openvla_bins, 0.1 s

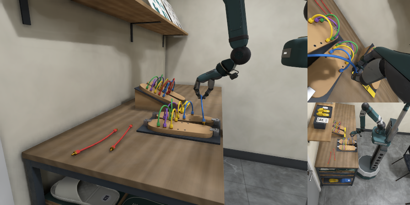R 229 -32 867, -6 87 49, -93 -23 29, 5, tips 15 37 124, 24 57 126, 7 57 126. Base. Camera 307, 1 -97 -25

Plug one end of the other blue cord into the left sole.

120 122 114 122 127 124 0 128 129 127 128 128 128 128 128 128 128 128 128
